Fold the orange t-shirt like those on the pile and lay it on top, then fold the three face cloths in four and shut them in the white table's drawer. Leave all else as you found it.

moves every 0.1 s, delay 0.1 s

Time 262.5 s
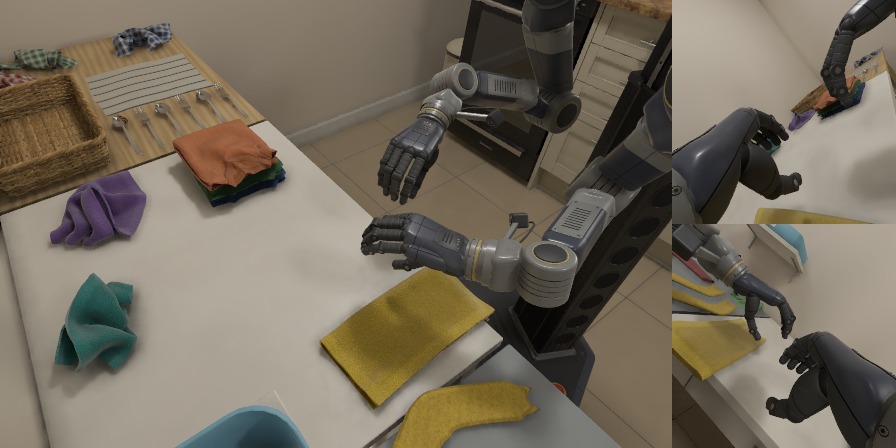C545 R533631403470585457453448429050t515514624i521579625m504579625r487580622l473582609e626627471 L522631370437573527566568469050t515485624i521421626m504421625r487420622l473418609e620624401

R491508514494510506500 L503508518501496503500
R492508514495510506500 L503508518501496503500
R492508513495510505500 L503508518501496502500e505480524
R492508512495510505500 L503507517501496502500
R492508512495509505500 L503507516501496502500e503481519
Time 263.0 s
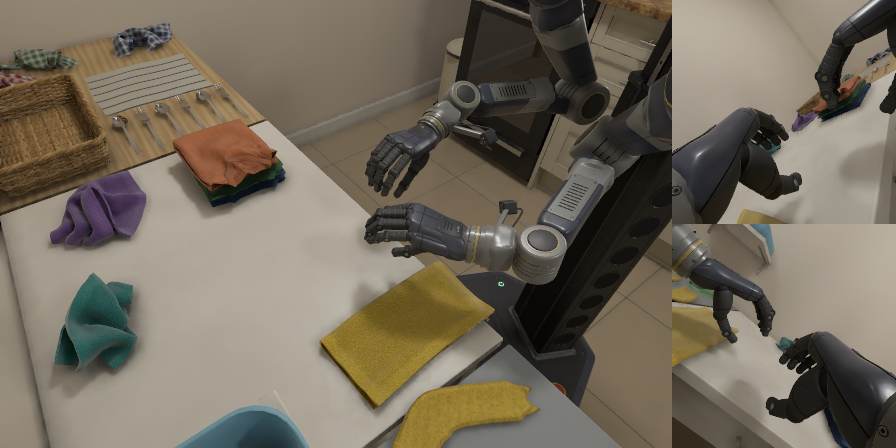C545 R528635411453577456446436445050t515514624i521579625m504579625r487580622l473582609e637621471 L523635380431569523565572476050t515485624i521421626m504421625r487420622l473418609e624613415

R493509511495508505500 L503508516501496502500e500481519
R493508510496508505500 L503508515501497502500e497481518
R494508510496508504500 L503507513501497502500e496482515
R494508509497507503500 L503507513501497502500e497484513
R494507508497506503500 L503507512501497502500e496485511
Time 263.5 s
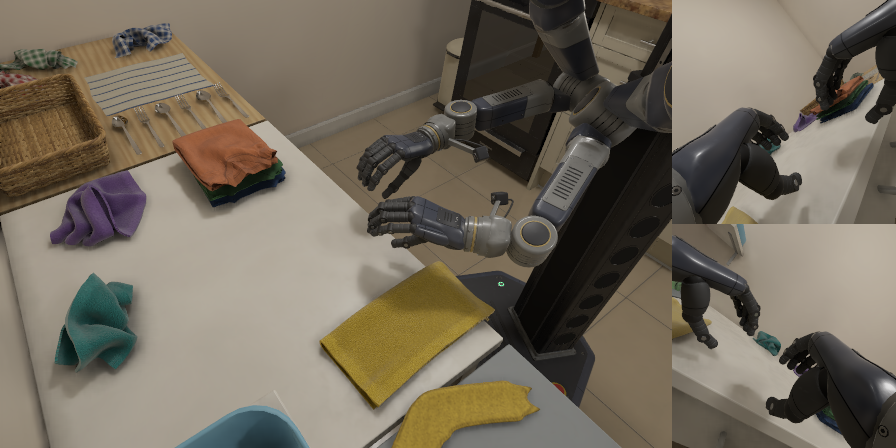C545 R523640418440568459444427461050t515514624i521579625m504579625r487580622l473582609e639620475 L524639388427566519563575482050t515485624i521421626m504421625r487420622l473418609e623603425

R496504506497505503500e504498484 L502505509501498501500e496488509
R498501503e502499492 L501502504
R500500500500501501500e501500498
L501499500500500500500
hold
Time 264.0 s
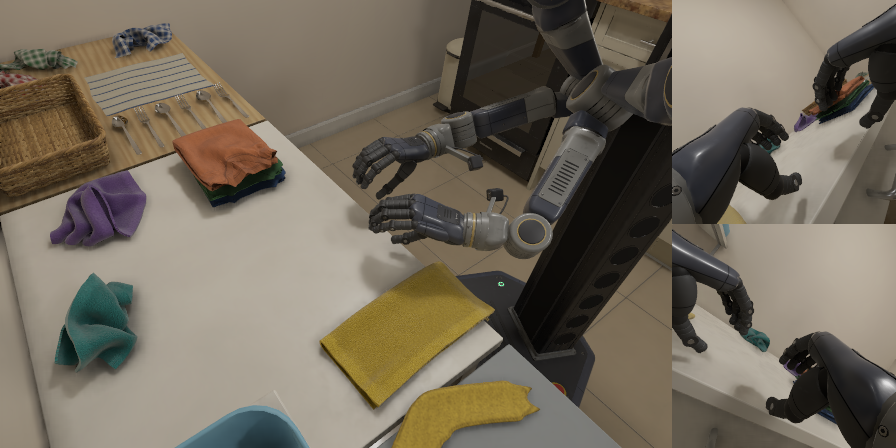C545 R520642421434565461444424467050t515514624i521579625m504579625r487580622l473582609e641619470 L525642392426564518563576485050t515485624i521421626m504421625r487420622l473418609e622598429

hold
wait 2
R500499499 L500500498
hold
L500500499
hold
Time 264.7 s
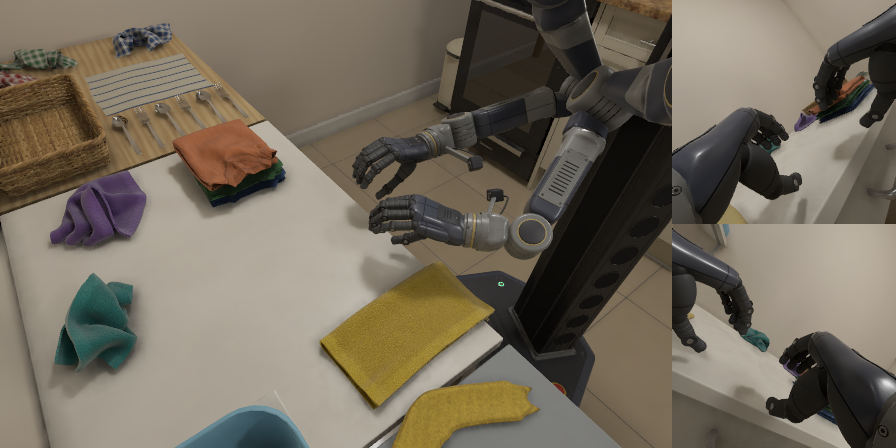C545 R520642420434564461444424467050t515514624i521579625m504579625r487580622l473582609e641619470 L525642392426565518563576485050t515485624i521421626m504421625r487420622l473418609e622598429

hold
hold
B497500507
B493499521
B487499537
B482499550
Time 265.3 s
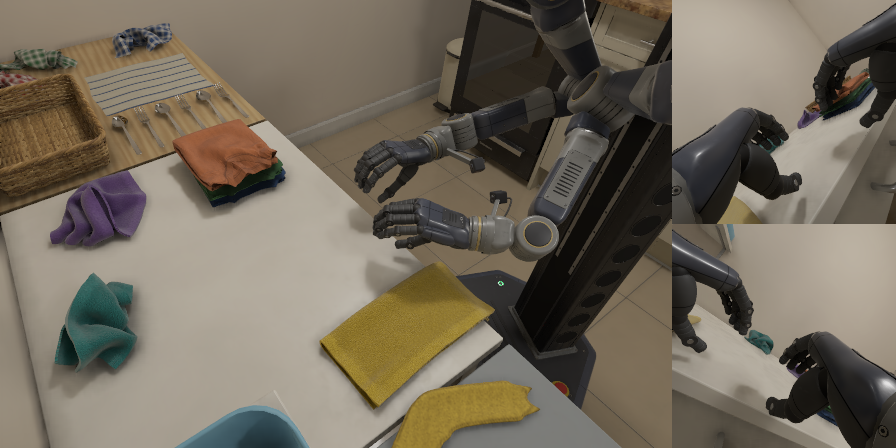C545 R522642416436565458446424465050t515514624i521579625m504579625r487580622l473582609e641619471 L528642388425565514564576488050t515485624i521421626m504421625r487420622l473418609e623598429

B479498560
R502499499 B477497566
B476497569
B476498568
B478498563
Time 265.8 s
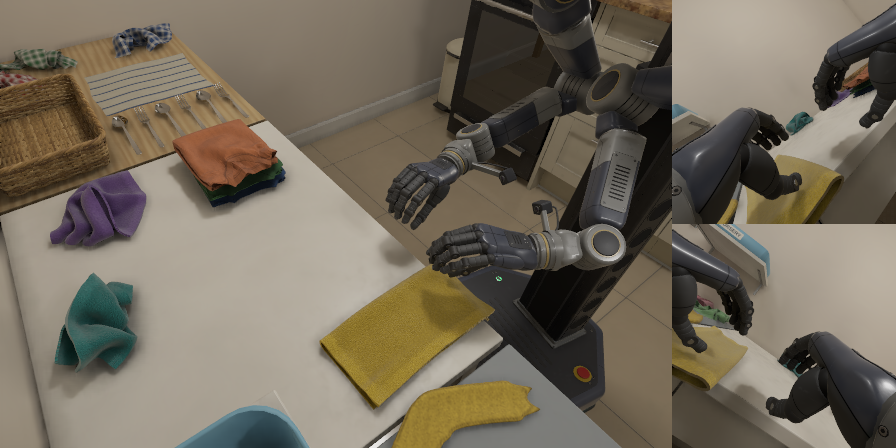C545 R538642395448564444456424453050t515514624i521579625m504579625r487580622l473582609e640619476 L551642369424565496564576503050t515485624i521421626m504421625r487420622l473418609e632598432

B481498554
B486499541
B491500527
B496500512
hold
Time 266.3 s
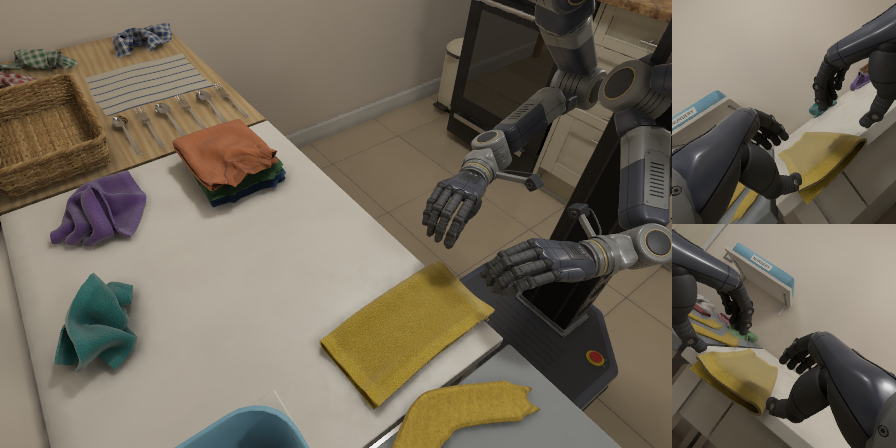C545 R552642384457564436464423447050t515514624i521579625m504579625r487580622l473582609e639619481 L568642360425564484563577514050t515485624i521421626m504421625r487420622l473418609e639598435

hold
hold
hold
hold
hold
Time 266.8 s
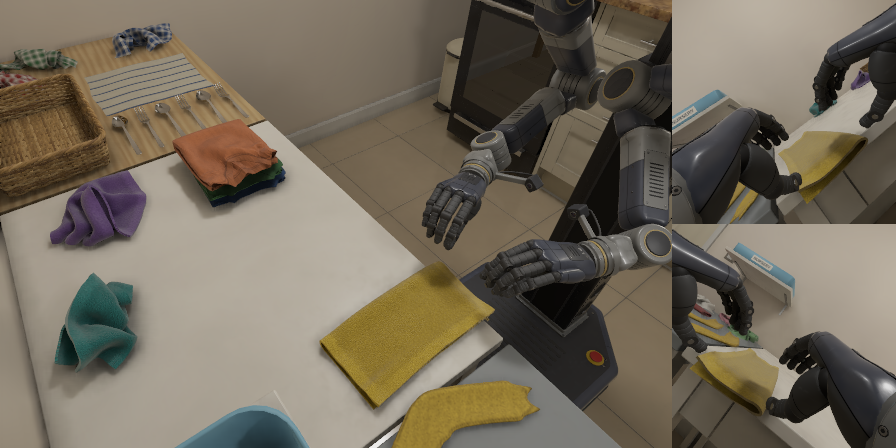C545 R551642384457564436464424447050t515514624i521579625m504579625r487580622l473582609e638619481 L568642360425565484563576514050t515485624i521421626m504421625r487420622l473418609e639598435

hold
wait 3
R502506499499500501500t500496500i500504500m500504500r500504500l500504500 L501505500500502502500t500504501i500496500m500496501r500496500l500496500
R502511498497500502500 L501510500499504503500
R502513497496500502500 L501512499499505504500m500496500
R502513497496500503500 L500513499500505505500t500501500
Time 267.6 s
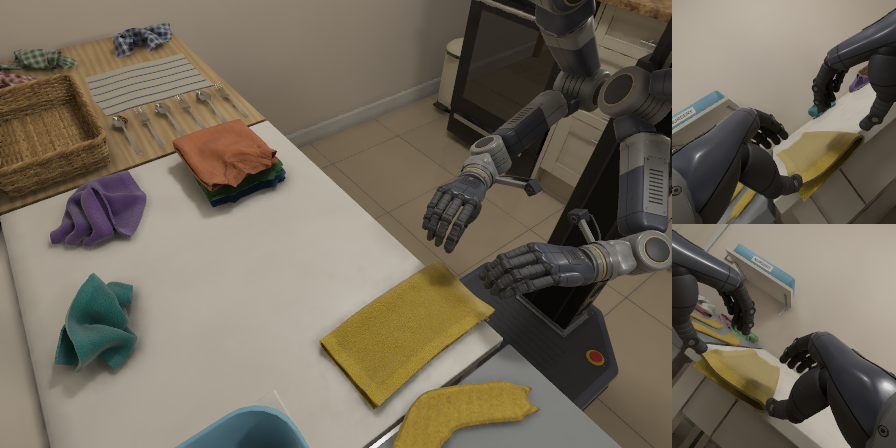C545 R552644383457563435465422448055t515512624i521582625m504582625r487582622l472585609e640619477 L568644360424563485562578511056t515488625i521418626m504418626r487418622l472414609e640601434

R502513497496500503500 L500514499500505505500
R501513497496500503500 L500514499499505505500
R500512497496500503500 L499513499499505505500
R500511498496500503500 L498513499499503505500
R499511497496499502500e491506496 L497513498500501505500
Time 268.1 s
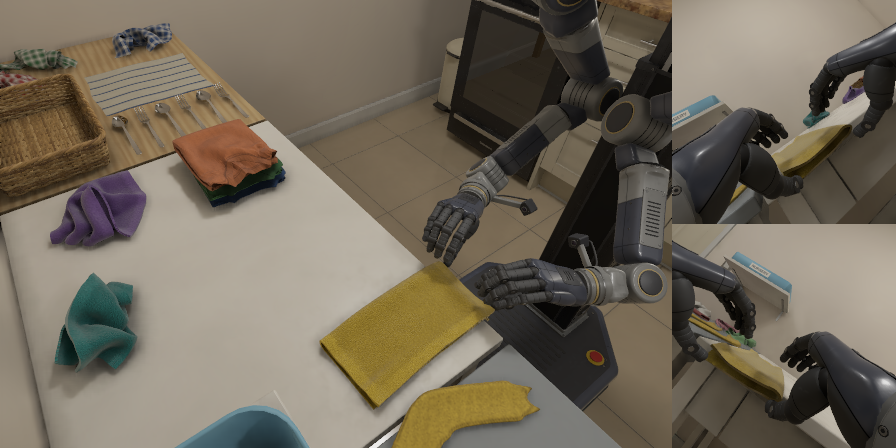C545 R552651381453555431470416454057t515510624i521583625m504583625r487583622l472586609e642619469 L567651360417555493555584505058t515489625i521417625m504416625r487417622l473414609e642611426

R497510496496500502500e488508499 L496512498500501504500
R495507496497500502500e489507497 L494509498499500503500
R494504496498500501500 L493505497499500503500
R493501494 L491502497
R493500492 L490500496
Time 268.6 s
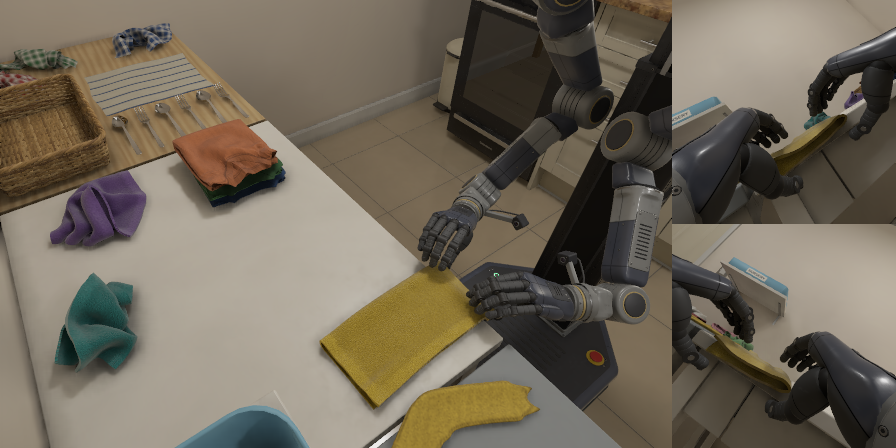C545 R550656379451549427473413460057t515510624i521583625m504583625r487583622l472586609e637623466 L564657359413549493548587503058t515489625i521417625m504416625r487417622l473414609e641615420

R493499493 L491498496
R494498495 L493498497
R497496497 L497496498
R500494499501500500500 L499493499500499499500
R501491500 L500490500
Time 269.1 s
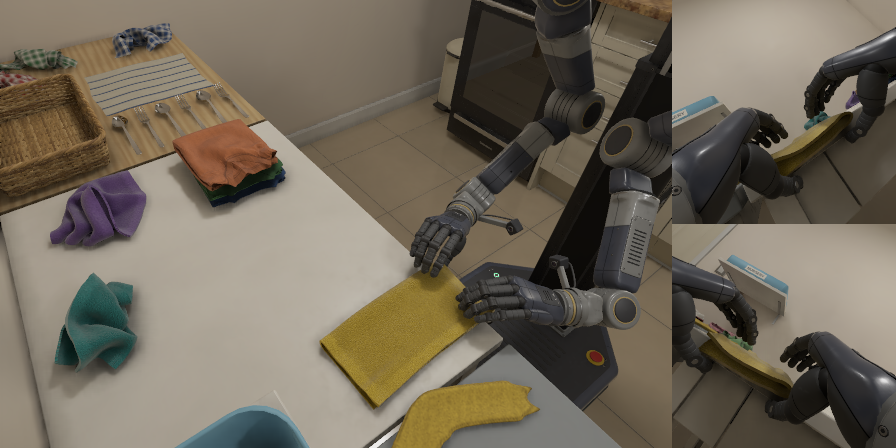C545 R546655376452549427473413460057t515510624i521583625m504583625r487583622l472586609e633625465 L559656357413548494548588503058t515489625i521417625m504416625r487417622l473414609e641617418

R500490500501500500500 L501488501500500499500e497495506
R500490500501500499500 L500489500501500498500
R500491500502500498500 L500490500501500498500
R501492499502500499500 L500491500500500498500
R501492499502500499500 L500492500500500498500
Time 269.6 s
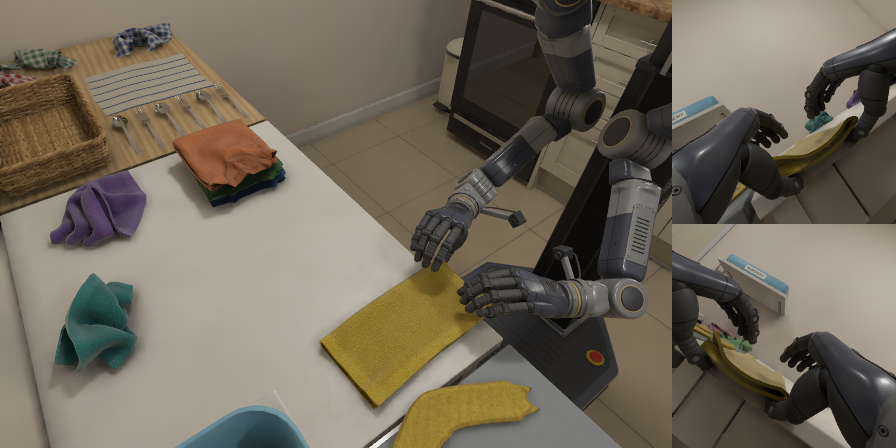C545 R546650376453552429471414457058t515510624i521583625m504583625r487583622l472586609e634624467 L559651357414551494551586504059t516490625i521417625m504416625r487417622l473414609e640614421

R500493499 L499493501500500498500
R500494500501500499500 L499493501500500498500
Lt499500500
R501499500501500500500
hold
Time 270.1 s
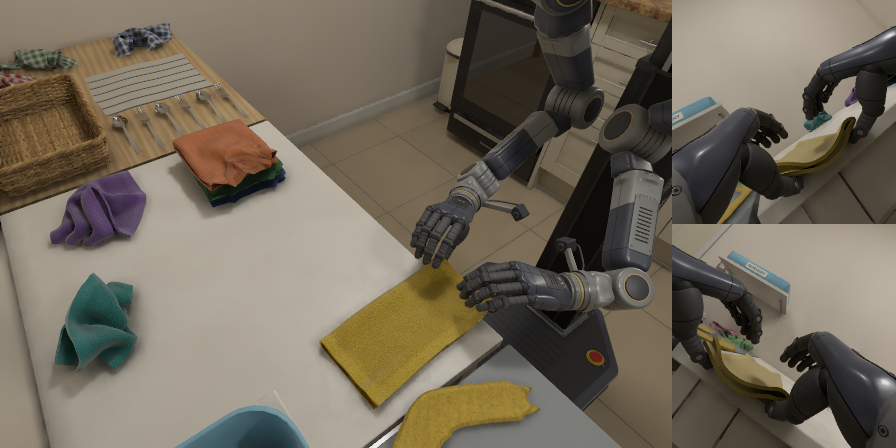C545 R546647375454554430470416455058t515510624i521583625m504583625r487583622l472586609e634624469 L558647357416555493554584504059t515490625i521417625m504416625r487417622l473414609e640613423

Lt499499499
Rt500505500i500495500m500496500r500496500l500496500 Lt499496500i500504500m500504500r500504500l500503500
R501500501t500506500m500495500r500495500l500495500 L502501500t500495500i500505500m500505500r500505500l500504500
R501502502t500506500i500495500r500495500 L503502500t500495500m500505500r500505500l500504500
R502502502t499500500i500495500m500495500r500495500l500496500 L502502500t500495500i500505500m500505500r500505500l500504500
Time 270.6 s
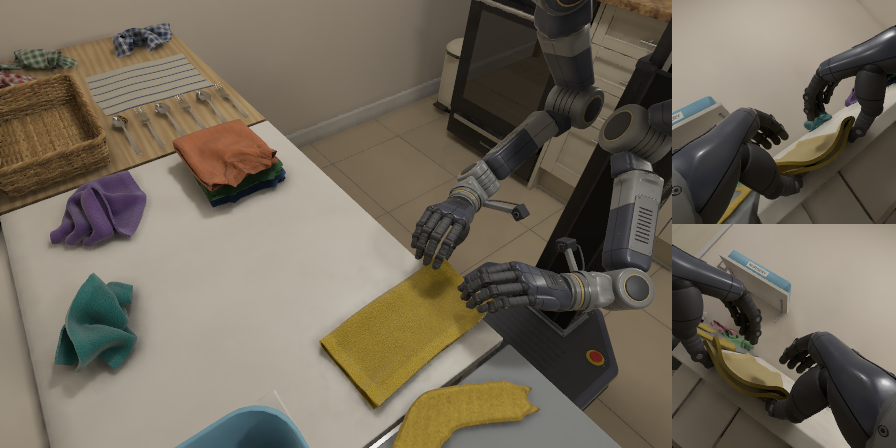C545 R546648375453555430470416455051t516513624i521579625m504579625r487580622l472581609e634624469 L559648357416554493554584504053t515488625i521421626m504420625r487420622l473417609e640613423

R502502502t499498500i500495500m500495500r500495500l500495500 L502502500t500496500i500505500m500505500r500505500l500504500
R502502502i500495500m500495500r500495500 L503502501t500496500i500505500m500505500r500505500l500504500
R502502502i500495500m500495500r500495500l500495500 L503502501t499496500i500505500m500505500r500505500l500504500
R502502502i500495500m500495500r500494500l500495500 L502502500t499496500i500506500m500505500r500505500l500504500
R502502502i500495500m500496500r500494500l500495500 L502502500t500496500i500506500m500505500r500505500l500504500
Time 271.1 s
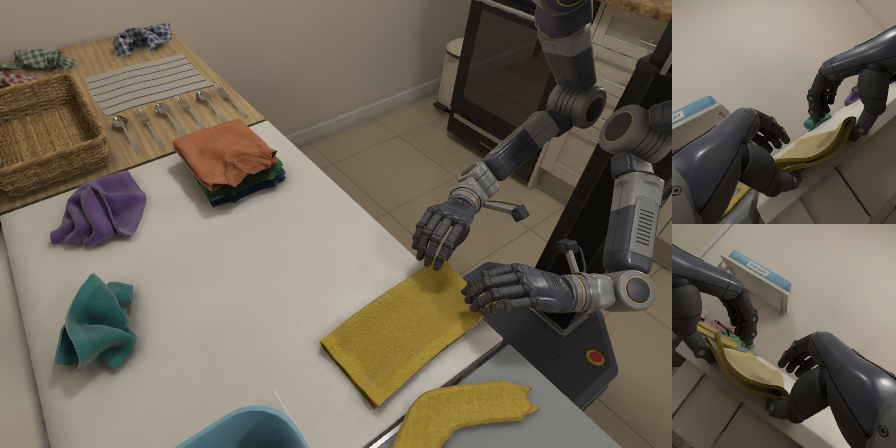C545 R546649376453555430470416455044t515512624i521572625m504572625r487572622l472575609e635623469 L560649357416554493554584504040t515482624i521428626m504427625r487428622l473423609e641613422

R502502502i500495500m500496500r500494500l500495500 L503502500t500495500i500506500m500505500r500505500l500504500
R502502502i500495500m500496500r500494500l500495500 L503503501t500495500i500506500m500505500r500505500l500504500
R502503502i500495500m500496500r500494500l500495500 L503503501t500495500i500506500m500505500r500505500l500504500
Ri500495500m500496500r500494500l500495500 Lt500495500i500506500m500505500r500505500l500504500
R501502502i500495500m500496500r500494500l500495500 L502502500t500495500i500506500m500505500r500505500l500505500
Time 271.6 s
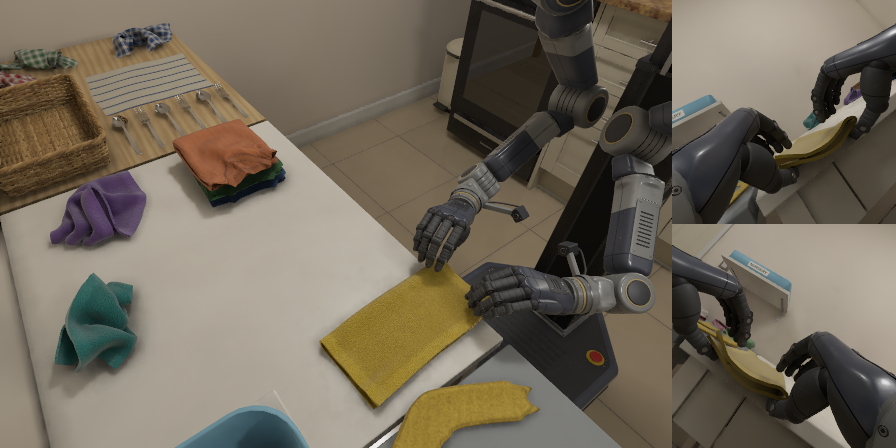C545 R547651377453555430470416455038t515512624i521564625m504566625r487563622l472567609e636623469 L561651357416554493554584504025t515476625i521437626m504435625r487435622l473429609e641614422

R502502502i500495500m500496500r500494500l500495500 L503502501t500495500i500506500m500505500r500505500l500505500
R502503502i500495500m500495500r500494500l500494500 L503502501t500495500i500506500m500505500r500505500l500505500
R502502502i500495500m500495500r500494500l500494500 L503502501t500495500i500506500m500505500r500505500l500505500
R502502502i500495500m500495500r500494500l500494500 L503502500t500495500i500506500m500505500r500505500l500505500
Ri500495500m500495500r500494499l501494500 L502502500t500494500i500507499m500505500r500505500l500505500
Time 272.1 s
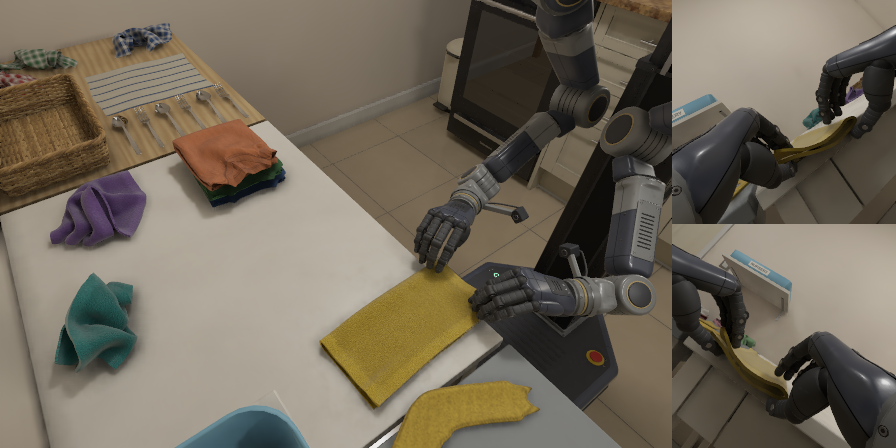C545 R548652378453555430470416455030t515512624i521557625m504559625r487554622l472559609e636623468 L562652357416554493554584504010t516468625i521446626m504442625r487443622l473437609e641614422

R501501501i500495500m500495500r500494499l501494500 Lt499494500i500507498m500505500r500506500l500506500
Ri500494500m500495500l501494500 Lt499493499m500506499r500506500l500506500
Ri500494499m500495500l500495500 Lt499496499m500506499r500506500l500506500
Ri500495499m500495500 Li500502499m500507499l500506500
Rm500495500 Lm500507499l500506500
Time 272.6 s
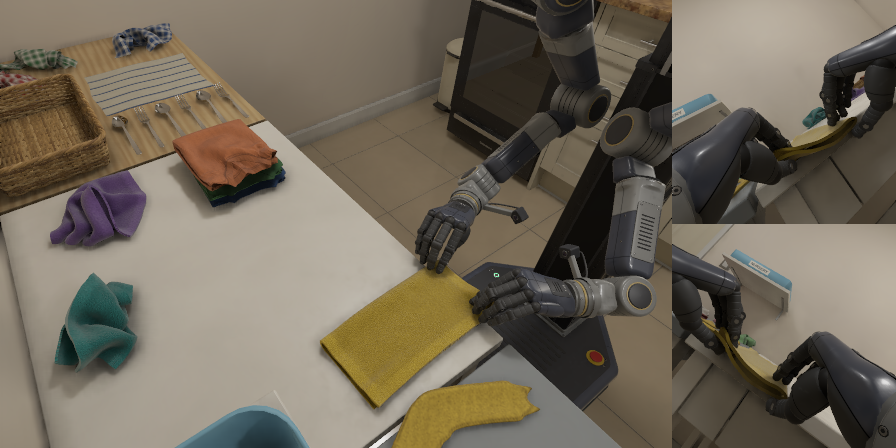C545 R548653378453555430470416455023t515512624i521549625m504552625r487547621l472550610e637623468 L562653357416554493554584504005t515467626i521449626m504447626r487451622l473445610e641614422

Rt500510500i500499500m500500499 Lt501478493i499511496m500506497l500505500
Rt502528495i499491496m500496497 Lt504462483i498520491m501509493
Rt504544487i497482491m501491495 Lt506451472i497527486m502513491
Rt506547479i496477487m501487494
Rt505541480i496478487m501488494 Lt506456475i498525487m502513493
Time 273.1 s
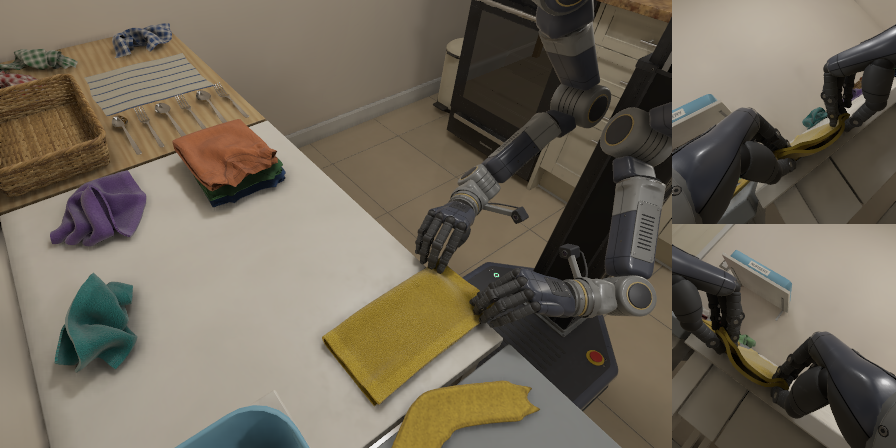C545 R548653378453554430470416455001t516530623i522546624m505546623r487547621l472549609e637623468 L562653357416554493554584504001t515464625i521448626m501448625r487452622l473451610e641614422

Rm500488494 L501500500t504463482i498522490m504511495
Rt505540480 Lt503470487i498518492m504508496
Rt505541479 Lt503469487i498519492m503509496
Ri496476486 Lt502468486m501510495e504502499
Lt502467485m500511495e512505498
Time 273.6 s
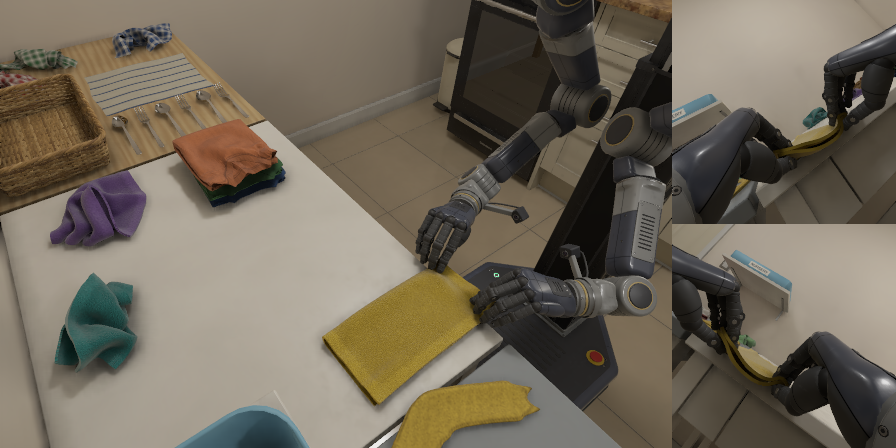C545 R548653379453555430470416455000t516532623i521548625m505546624r487547621l472549609e637623468 L562653357416554493554584504001t517464625i523449626m504448626r487453622l473451610e641614422

Lt503466484i497520491e516506497
R500499499 L500499500500501499500t503465484e515505497
R499495499501500498500 L500495499501502498500t503464483i497521490m502511494e509504498
R498491499502500497500 L499492499502503497500t504463482e505503498
R498489499502499497500 L499490498502503497500i497522490
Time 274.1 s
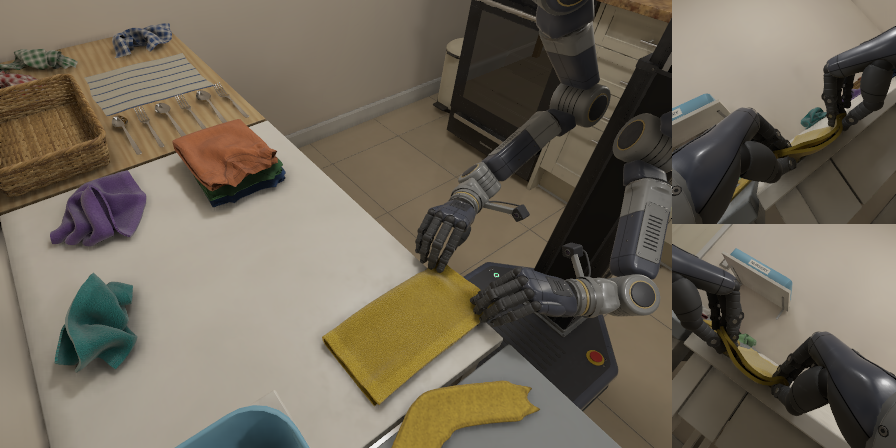C545 R548651378455556431468417454000t516533623i522548625m505546625r487547621l472549609e637623469 L562651357417556496556583504001t516464625i522448626m503448626r487453622l473451610e648617420

R498488499502499496500 L499488498502504497500t503462481m502512494
R498487499502499496500e489503515 L498487498502505496500t503462480i496523489
R498487498503500495500e486504518 L497487497503505495500t504460480i496523489
R497486498503500495500 L497487496503504494500t504460479i496524488m501513493
R496486498503499495500 L497487496503504495500t504459478
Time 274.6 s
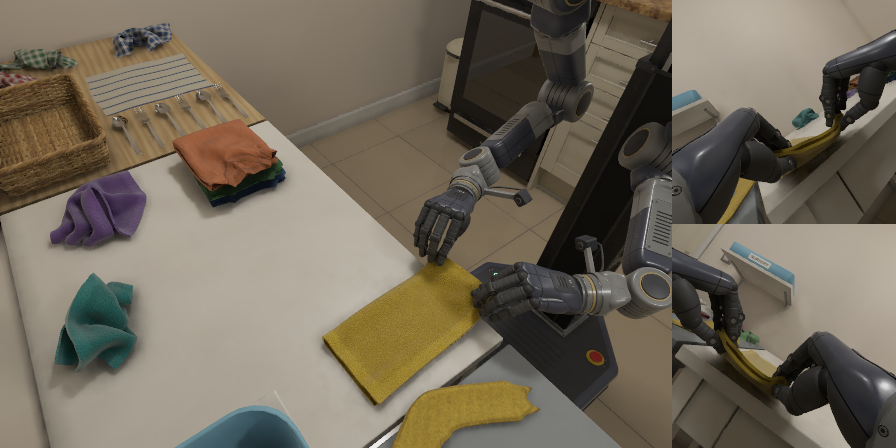C545 R546645377460563433462423449000t516532623i522548625m505546624r487547621l472549609e632624476 L561645356422563505563578503000t517464625i522448626m504448626r487453622l473451610e650619417

R496488497503499495500 L497488497503504496500i496525488
R496488496502500496500 L497489497502504496500t504458476i496526487
R497488497501500496500 L496490496502504496500t505457476m504512493
R496489497502500495500e504503483 L495488494503505495500t505456475i496526486
R494488495504499493500e501504478 L494487493504506494500i496527486
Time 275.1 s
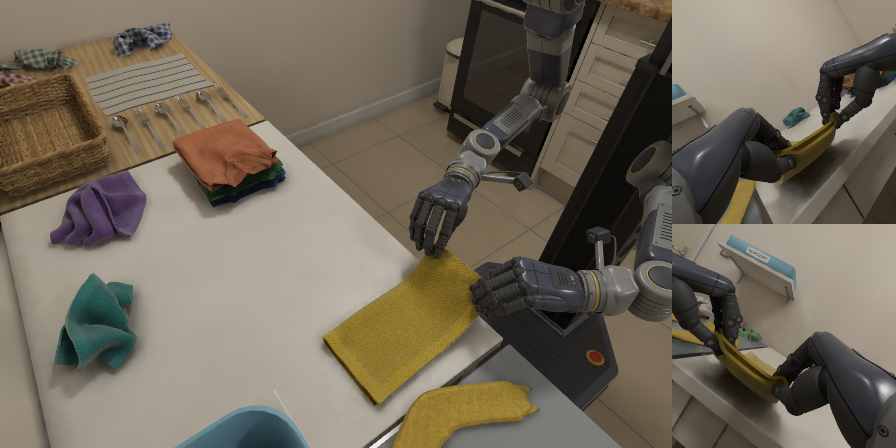C545 R544639376467569435457428446000t516532623i522548625m505545624r487547621l472549609e623626481 L558639354429569515570571501000t516463625i522448626m501450626r487453622l473451610e653624409

R492488494505500492500 L493487493504505492500t505454473i496528485m504514493
R490489494506501491500 L491488492504503491500i496529485
R490490494506501491500 L490488492504501491500t505453471i496530484
R489490493505502492500 L490490492503499490500m503514492
R487489491505502492500 L488490490503499490500e523494410
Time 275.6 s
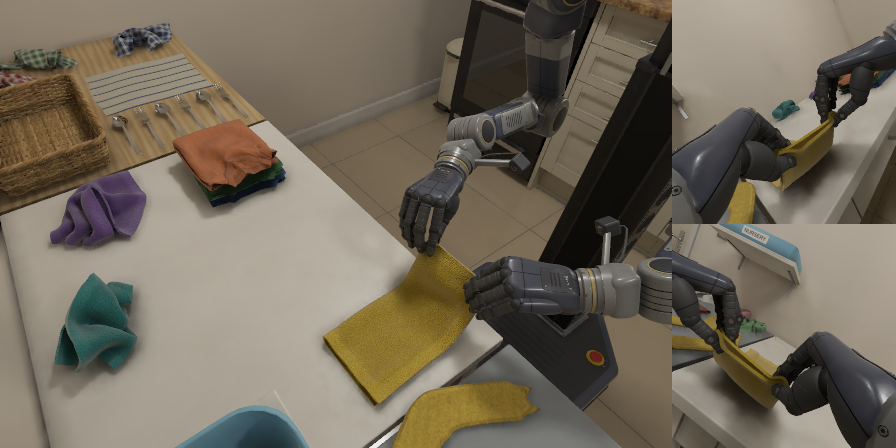C545 R539633372478579443446441440000t516532623i522548625m505545624r487547621l472549609e618630470 L554634350443578524581559501000t517462625i522447627m503450626r487453622l473451610e661632383

R485489490506502491500 L484488488504500490500e505485412
R483490489506502490500 L480486486505499489500
R481490488506502489500 L478487485504499488500
R481491488507502489500 L479489486504499488500
R482493487507501489500 L480491486504499489500
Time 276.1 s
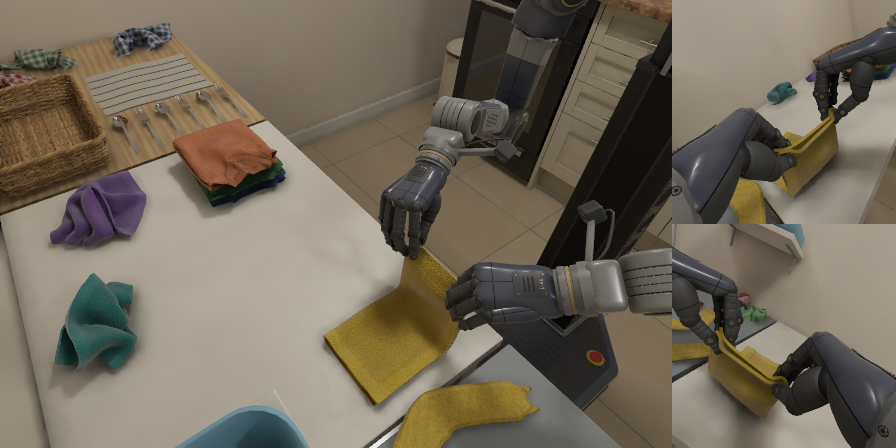C545 R530628366491588453434459437000t516533623i522548625m505545624r487547621l472549609e594632464 L544628343462587530592539505000t517462625i522447627m504450626r487453622l473451610e661624340

R483495487506501490500 L482494486504498489500
R484497487506502490500 L483496487504496489500
R484500488506503489500 L484499488504495489500
R484502488506502489500 L484502489504494489500t505454472
R484505488506502490500 L484504490503493490500
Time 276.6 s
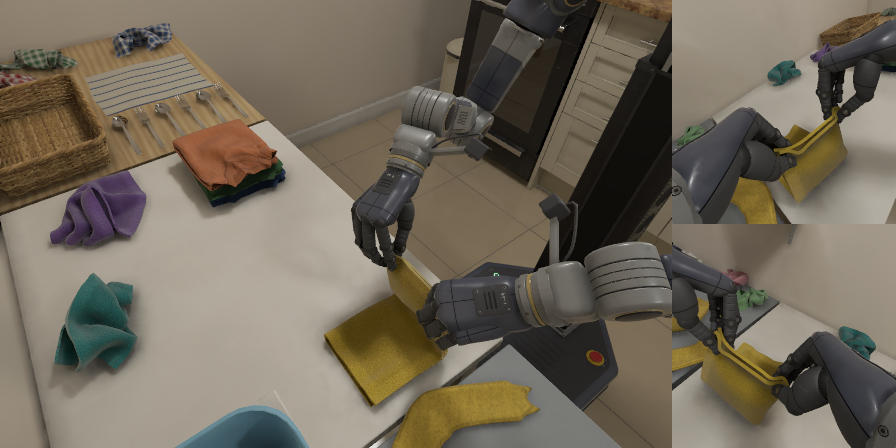C545 R521627359507593464425481436000t515533623i521547625m505546625r487547621l472549609e571626454 L535627337479591535598517513000t517462625i522447626m504450626r487453622l473451610e646612325

R484507488505503490500 L485506490503493490500
R485508488505503490500 L486507490503493490500
R486508489505502490500 L487507491503493490500e478482494
R487508490505502490500 L488508492502493491500
R487509491505503491500 L489508492502494491500
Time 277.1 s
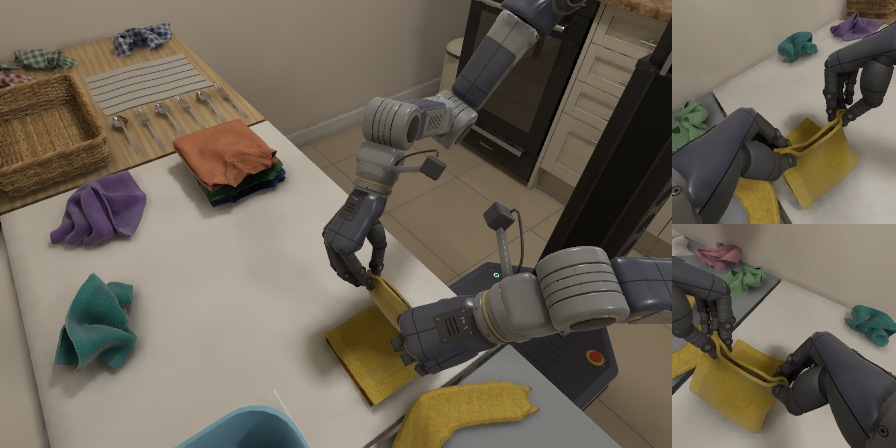C545 R513631354523593472421501438000t515533623i521547625m505546625r487547621l472549609e558618445 L528631331491592538597499525000t517461625i522447626m504450626r487453622l473451610e634603321

R489509492505502492500 L490508493503494491500
R490509493504502493500 L490508493503494492500
R491509493504502494500 L491510494502494493500
R492510494504501494500 L492510494502494493500
R493510495504501495500 L493510495502494493500
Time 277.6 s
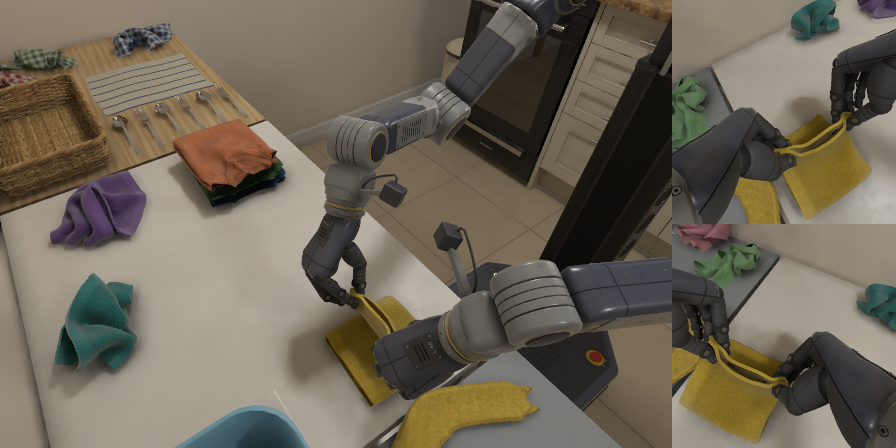C545 R506637349537591480420520443000t515533623i521547625m505546625r487547621l472549609e552609437 L522637327502590543591480537000t517461625i522447626m504450626r487453622l473451610e623596322

R493511495504501495500 L494511496502494494500
R494510496503501495500 L494511496502495495500
R495510496503501496500 L494510496502495495500
R495509497503501497500 L495509496501496495500
R496508497503501497500 L497509497501496496500
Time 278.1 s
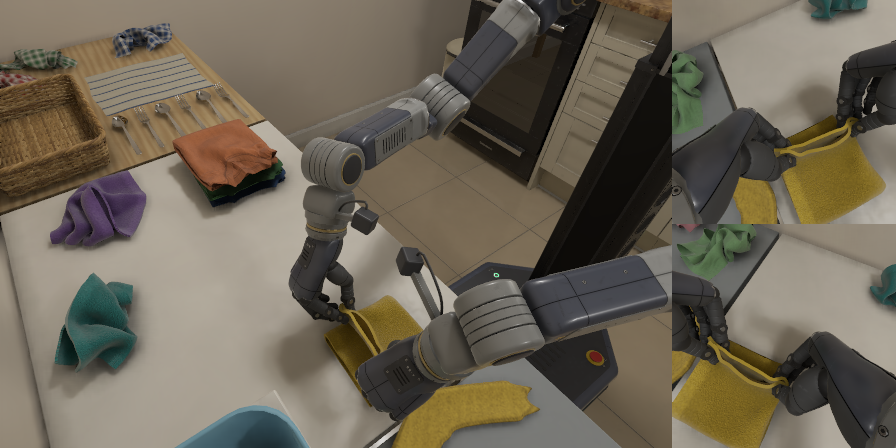C545 R503643346545588486422532446000t515533623i521547625m505546625r487547621l472549609e548602430 L518643324508588548584469545000t517461625i522447626m504450626r487453622l473451610e615592325

R497508498502501497500 L497508498501496496500
R498507499502500497500 L498507498501497496500
R499504499 L499505500501498498500
R500501500
R501500501500501500500
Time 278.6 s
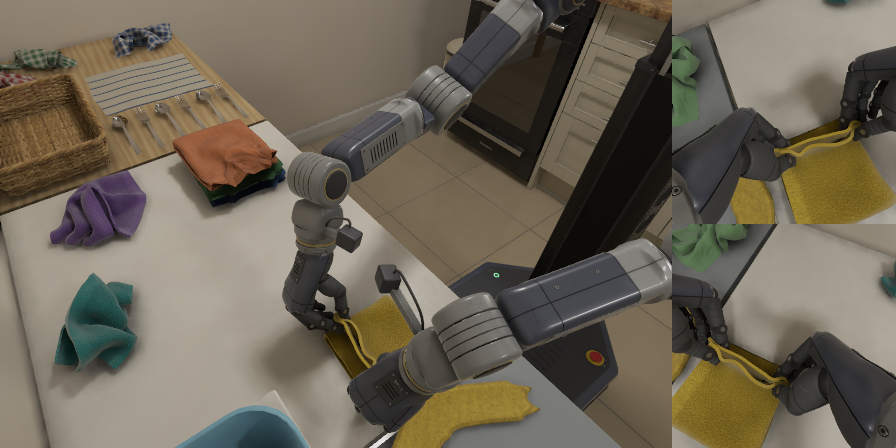C545 R501647345550586489424537447000t515533623i521547624m505546625r487547621l472549609e547596425 L516647323510586550579463548000t517461625i522447626m504450626r487453622l473451610e608588329

hold
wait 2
R501499502
L502498502
hold
R502499502 L502499501
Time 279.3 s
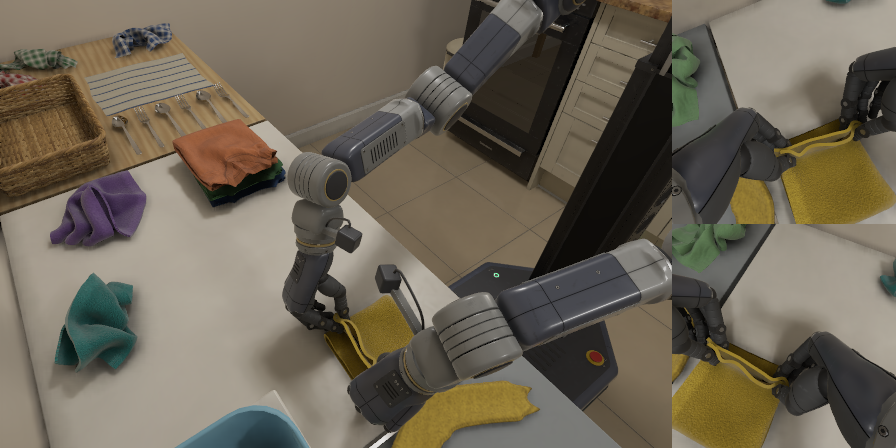C545 R501647345550586488423537448000t515533623i521547624m505546625r487547621l472549609e547596425 L516647323510586550579463548000t517461625i522447626m504450626r487453622l473451610e609589329

hold
hold
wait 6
Rt505536483i497481490m500493495r500502501l499502500 Lt504460477i497525487m501511493r500498500l499498500
R501498501t502519494i499498498m499506499r500509501l498509501 Lt501482491i499505497m501498497r500489501l499493500
Rt500498501i500516502m500516501r500522502l498518501 Lt499507499i499489499m501487500r500483501l499481500
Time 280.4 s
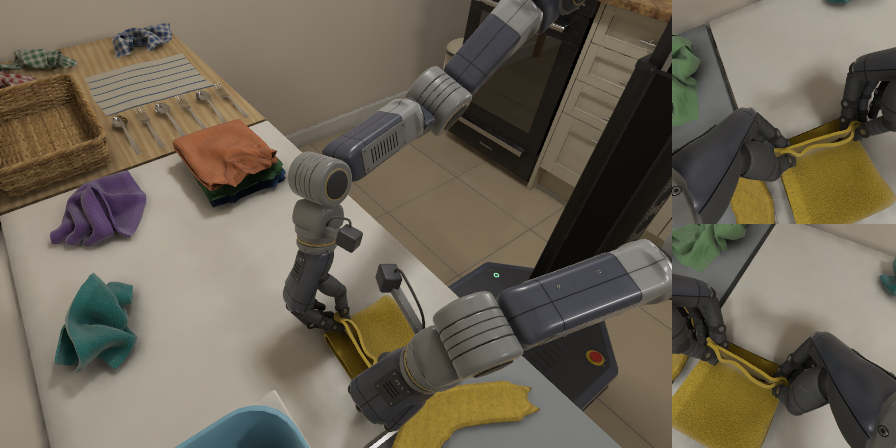C545 R501647345550586488423537448000t515533623i521547625m503546624r487548622l472550609e547596426 L516647323510586550579463548000t516461625i522447627m502450626r487452622l472450610e609589329

Rt500491501i500520501m500520502r500519500l500518500 Lt499515500i499488499m502480502r500481500l500478500
Rt501487502i499522500m502518501 Lt498519501i499485498m502483500l501485500
Rt500490501i499512499r500505499l501507499 Li500489499m501490499r500493499l501493499
Rt500497500i500504499m501505499l501504499 Lt499505500i500496500m500498499
Ri500498500m500501500 Lt500499500
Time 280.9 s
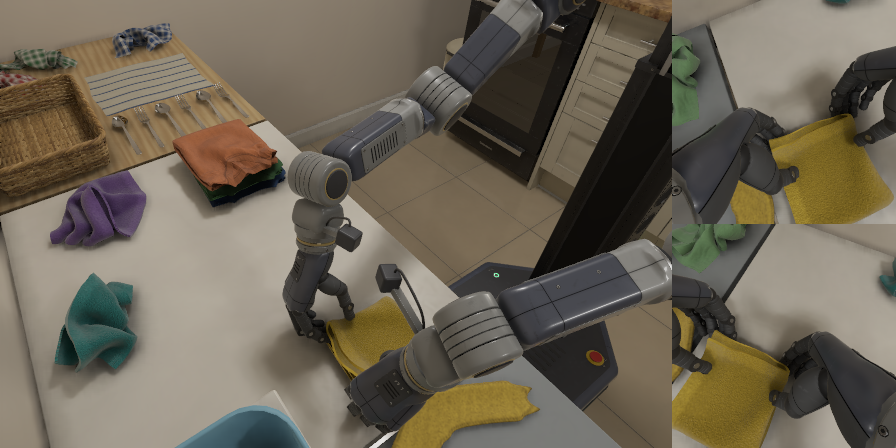C545 R501647345550586488423537448031t515524624i520571625m505569625r487569622l471570610e547596425 L516647323510586550579463548033t515477624i521429625m504429625r487431622l473429609e609589329

Rl501501500 Lt500498500
Lm500501500
hold
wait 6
R498496501 L500495498
R495492501 L499492496
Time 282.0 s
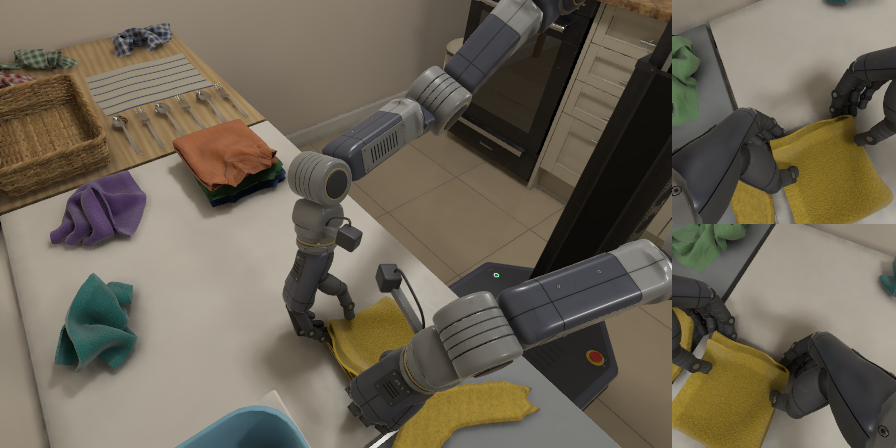C545 R501647345550586488423538448030t515524624i521569626m504569625r487570622l472572609e547596425 L516647323510586550579463548031t515476624i521430625m504430626r487431622l473428609e609589329

R494489501 L498490495
R494489501 L499489494
R494487503 L500486494
R495485504500499501500 L502485495
R497483506499497503500 L504483495498502502500
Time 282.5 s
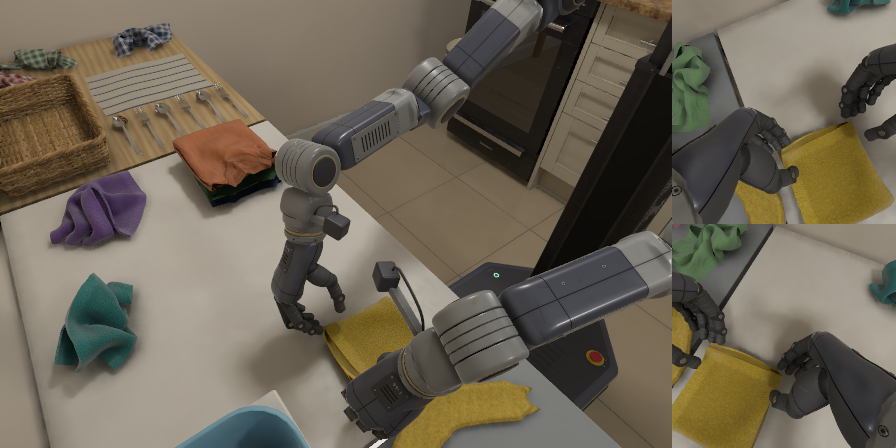C545 R497641345550586488423537448030t515524624i521569626m504569625r487570622l472572609e545592424 L515641319510586550579463548031t515476624i521430625m504430626r487431622l473428609e607585329

R499482507497495506500 L506481496495505504500
R502481509496492508500e497511516 L509481497493508506500e517504485
R504479511496490510500e498513518 L512479499492509508500e522506484
R506478513496489511500 L515479501492509509500e526510485
R509478515495489511500 L519478503492510509500e527511486
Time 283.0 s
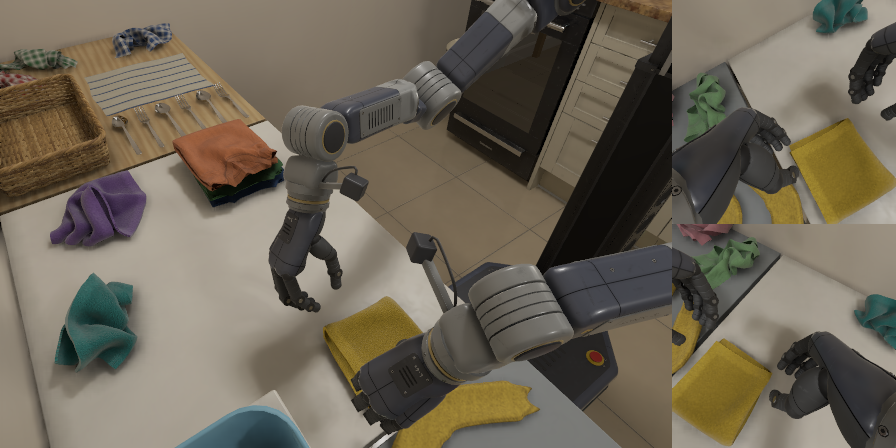C545 R497631350538592489427523436030t515524624i521569626m504569625r487570622l472572609e544596431 L519631317506592539588477542031t515476624i521430625m504430626r487431622l473428609e615586322

R511478516495489511500 L522478505492510508500e528510488
R512478517496490510500 L523478506492509508500
R513479518496490509500 L524479507493509508500
R514481518496490509500 L525479508494508507500
R514481517496492508500 L525481508494507506500
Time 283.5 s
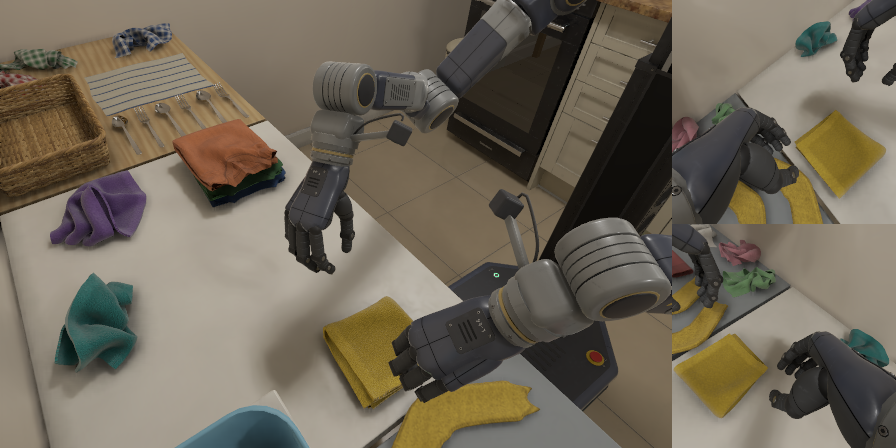C545 R502620359521597487438503421030t515524624i521569626m504569625r487570622l472572609e546605441 L530619319496597524596497527030t515476624i521430625m504430626r487431622l473428609e631592315

R514483517497493507500 L524483508494507506500
R514485515497493506500 L521485507495506505500
R512487513498494505500 L518487506496505504500
R506492508499497503500 L511492504e509499497
hold
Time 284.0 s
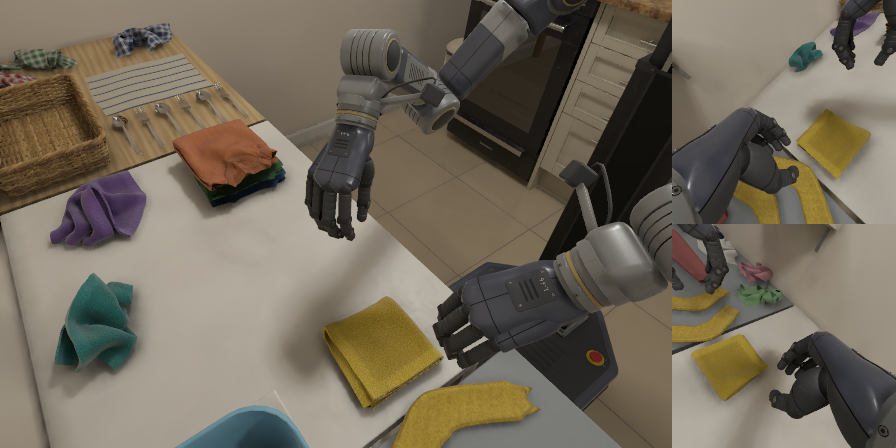C545 R508611366510598484449491415030t515524624i521569626m504569625r487570622l472572609e549611448 L541611322488598515598509516030t515476624i521430625m504430626r487431622l473428609e643597314

R501500500
L500500501
hold
hold
B501498500
B504493500
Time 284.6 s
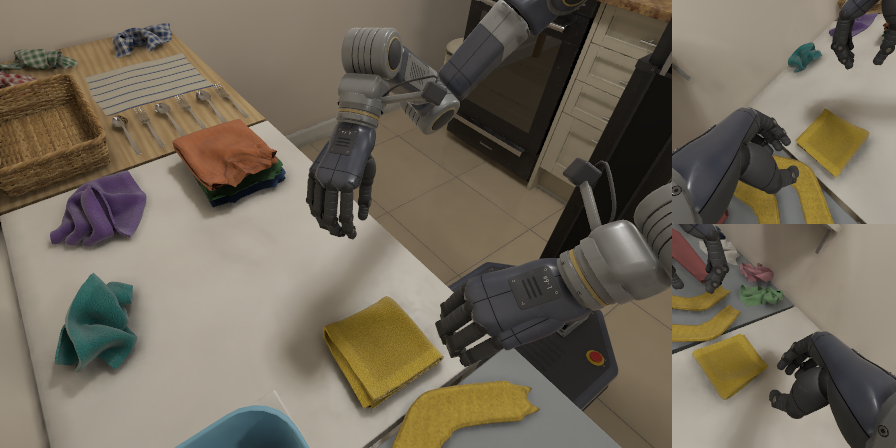C545 R509611366510598484449491414030t515524624i521569626m504569625r487570622l472572609e549611449 L542611322489598516598509516030t515476624i521430625m504430626r487431622l473428609e644596313

B509487500
B514479500
B518472500
B521466500
B525461499
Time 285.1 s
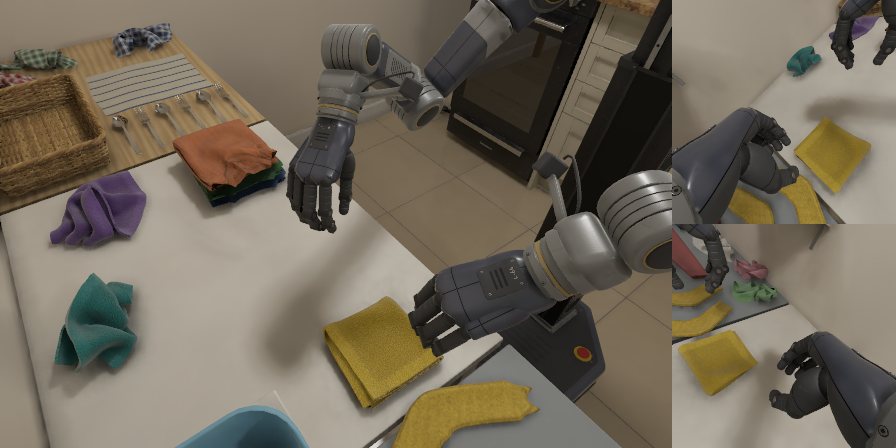C545 R499611370510598484449491414030t515524624i521569626m504569625r487570622l472572609e539611453 L532611326489598516598509516030t515476624i521430625m504430626r487431622l473428609e634596317

B528455499
B531451500
B533448500
B535445500
B537443500
